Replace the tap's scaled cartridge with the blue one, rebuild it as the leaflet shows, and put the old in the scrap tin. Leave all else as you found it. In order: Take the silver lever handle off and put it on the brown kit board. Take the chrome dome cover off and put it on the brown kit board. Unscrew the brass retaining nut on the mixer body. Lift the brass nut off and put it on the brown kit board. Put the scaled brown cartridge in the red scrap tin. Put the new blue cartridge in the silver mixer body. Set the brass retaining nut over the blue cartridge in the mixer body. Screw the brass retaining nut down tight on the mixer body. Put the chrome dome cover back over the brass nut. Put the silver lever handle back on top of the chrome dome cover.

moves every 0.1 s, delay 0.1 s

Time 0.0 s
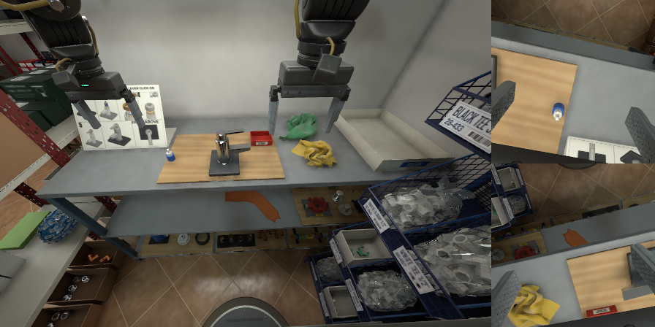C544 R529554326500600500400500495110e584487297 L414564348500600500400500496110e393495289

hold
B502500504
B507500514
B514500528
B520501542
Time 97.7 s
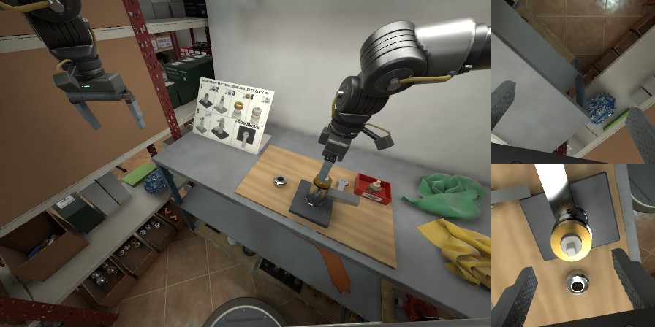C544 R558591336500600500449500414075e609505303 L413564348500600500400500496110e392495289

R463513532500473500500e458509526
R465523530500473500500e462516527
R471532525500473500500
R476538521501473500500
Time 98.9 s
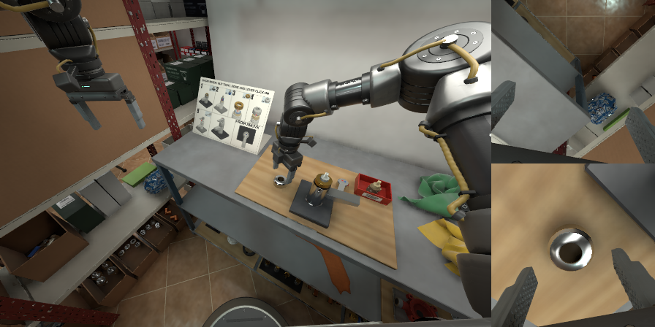C544 R535623356500600500548500412075e579524324 L413564347500600500400500496110e392495289

hold
R500500500500500500500
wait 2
R500504500
R501509501
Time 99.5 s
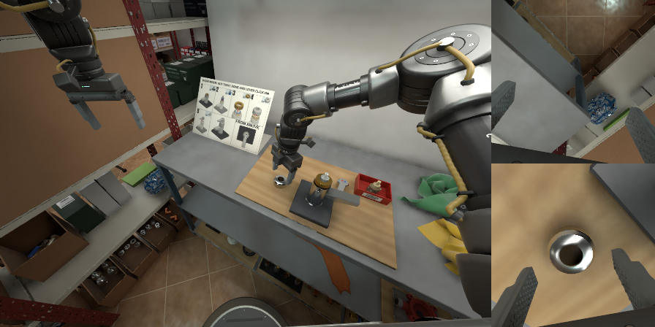C544 R535623356500600500549500413075e579524324 L413564347500600500400500496110e392495289

R501515501
R501519501
R501520501e503520506
R501517500e505520505
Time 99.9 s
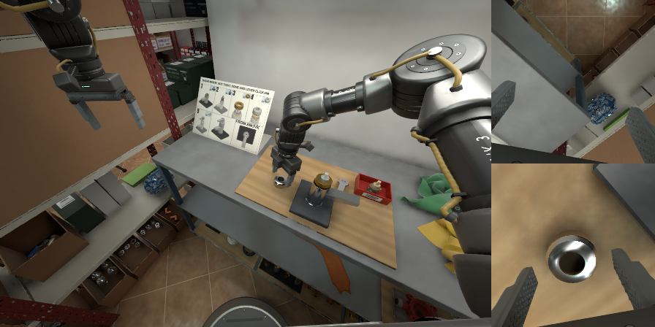C544 R535629356500600500549500413075e579528325 L413564347500600500400500496110e392495289

R500513500e502516504
R500508500
hold
hold
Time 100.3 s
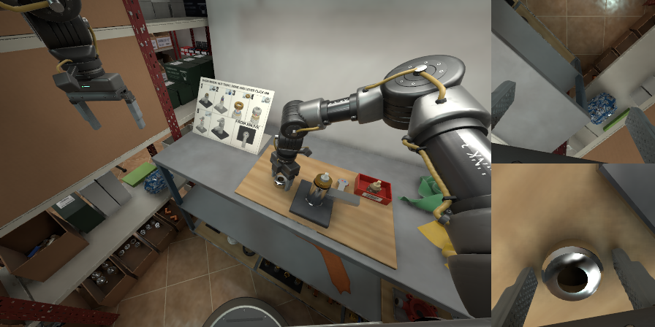C544 R535634356500600500549500413075e580534327 L413564347500600500400500496110e392495289

R500500499500500500468
hold
hold
hold
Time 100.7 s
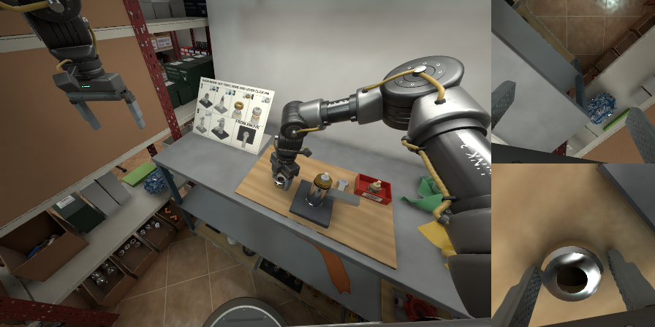C544 R535635356500600500549500413060e580534327 L413564347500600500400500496110e393495289

hold
hold
R500490500
R500478500
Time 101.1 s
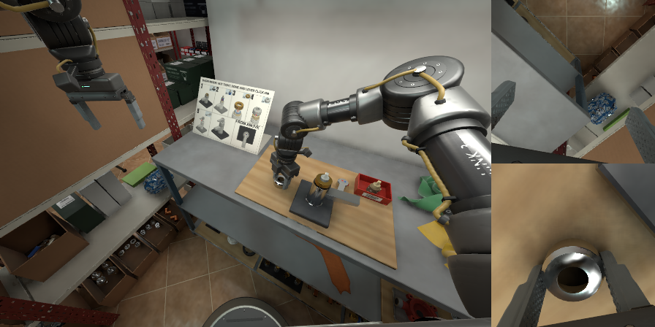C544 R535634356500600500549500413054e580533327 L413564347500600500400500496110e392495289

R501462499500498500500
R503451497500495500500
R506444495500491500500
R510443491500489500500e511459480
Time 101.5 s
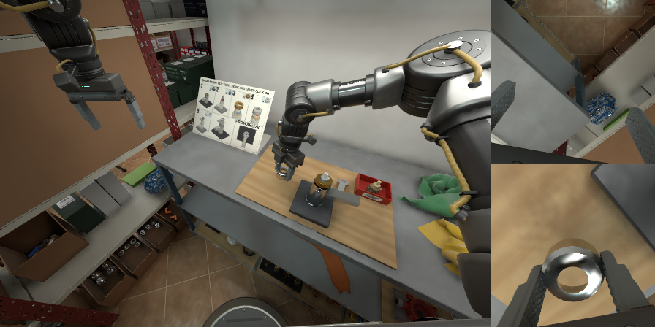C544 R536615355500600501555501416054e583521322 L413565347500600500400500496110e393495289

R515446487499488500500e515460477
R520448482499488500500e520463474
R526455477499488500500e528469472
R532462472500487500500
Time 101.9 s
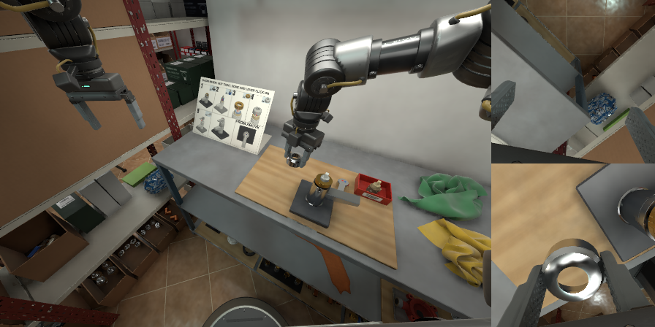C544 R544595349500600500568500427054e592506312 L413564347500600500400500496110e393495289

R537474467499487500500
R539486466499488500500
R533502471499490500500
R525515478499493499500
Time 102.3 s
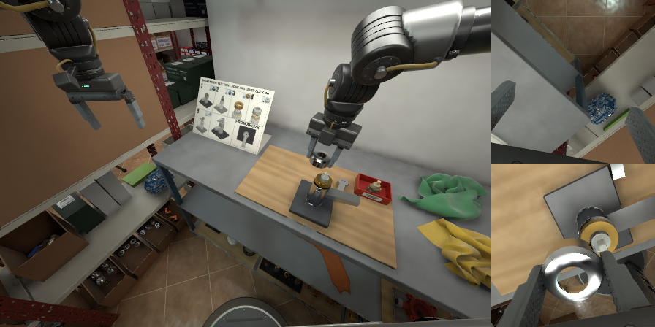C544 R557587337499600501578501438054e604502303 L413564348500600500400500496110e392495289

R513522488499496499500
R504522496
R500518500e501507506
R500513500
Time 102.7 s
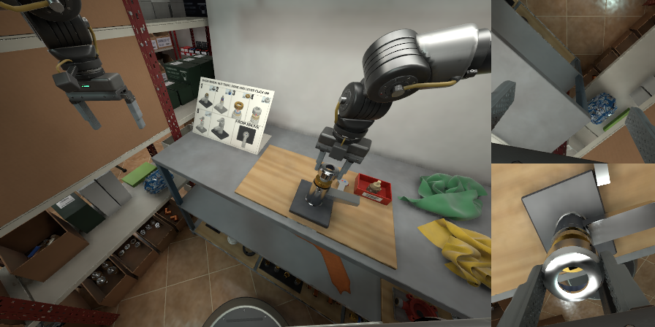C544 R562596333500600499581500442054e611506302 L413564347500600500400500496110e393495289

R500507500
hold
R500500500
hold
hold
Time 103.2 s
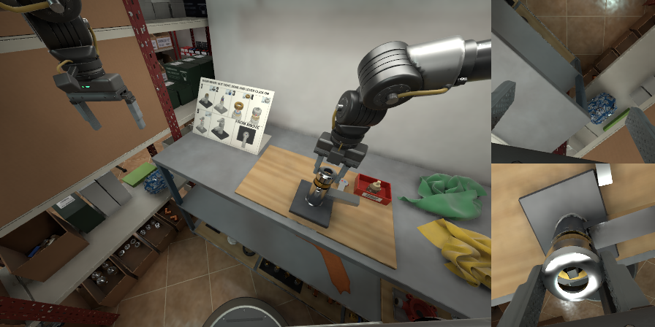C544 R562598333500600500581500442054e611507303 L413565347500600500400500496110e392495289

R500500500
R500502500
R500505500
R500506500
R500506499
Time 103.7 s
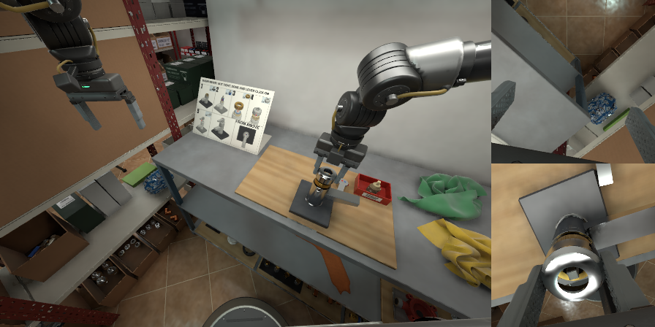C544 R562600333500600500581500442054e611508303 L413565347500600500400500496110e392495289

R500506499
R500506500
R500505500
R500505500
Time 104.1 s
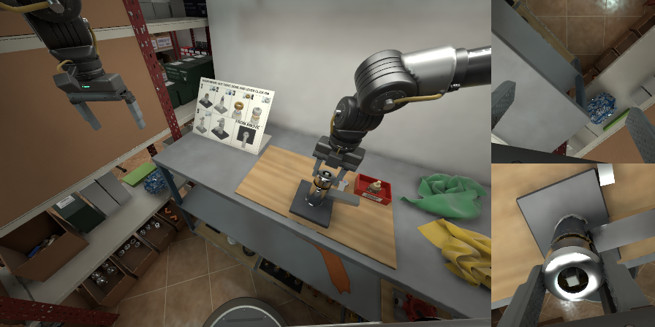C544 R562602333500600500581500442054e611509304 L413565347500600500400500496110e392495289

R500506499
R500506499
R500506500
R500505500
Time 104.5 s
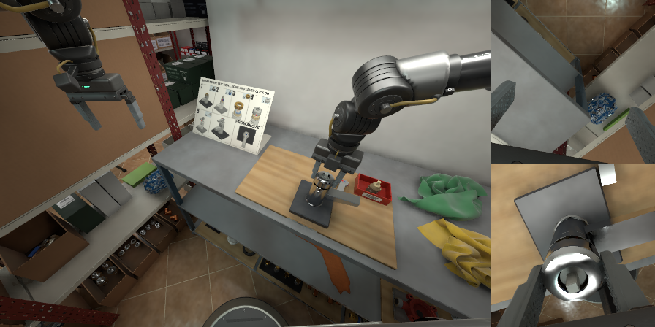C544 R561604333500600500581500442054e611511305 L413565347500600500400500496110e392495289

R500506500
R500506500
R500507500
R500500500500500500500
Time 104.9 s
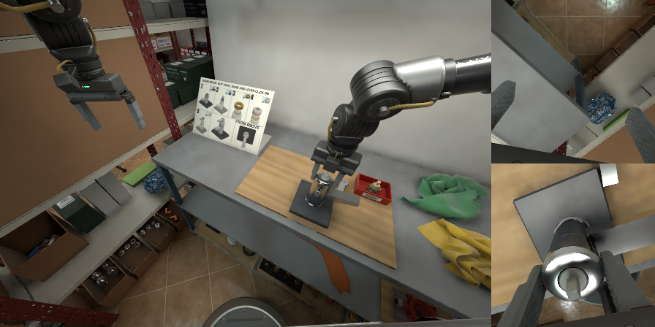C544 R562606333500600500581500442054e611512306 L413565348500600500400500496110e392495289

hold
hold
hold
hold
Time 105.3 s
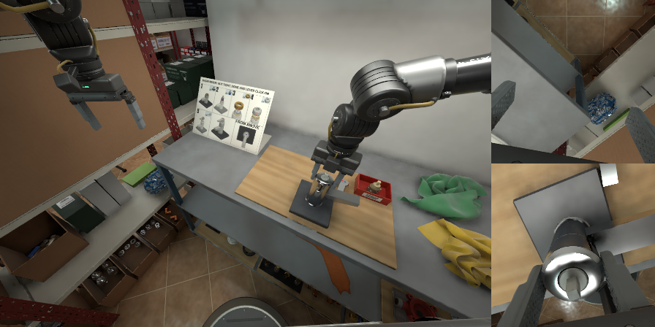C544 R561605333500600500581500442054e611512305 L413565347500600500400500496110e392495289

hold
R500500500500500500521
hold
hold
hold
